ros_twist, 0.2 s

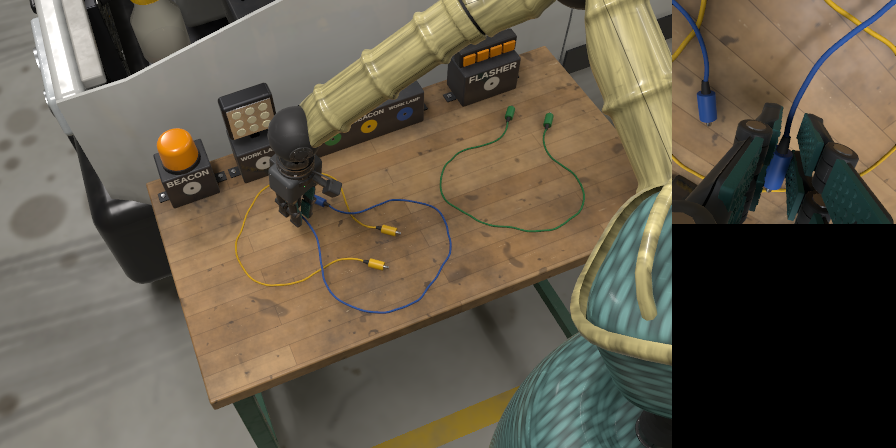R 737 26 80, 15 5 -99, -18 98 3, 15. Base. Camera 13 358 1148, 50 -28 -82, -60 -80 -9

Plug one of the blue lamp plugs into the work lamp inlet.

twist: {linear: {x: 0.097, y: 0.012, z: 0.008}, angular: {x: 0.06, y: 0.08, z: -0.98}}
gripper: {position: 0.000}
cmd_vel: {linear: {x: 0.000, y: 0.000}, angular: {z: 0.00}}
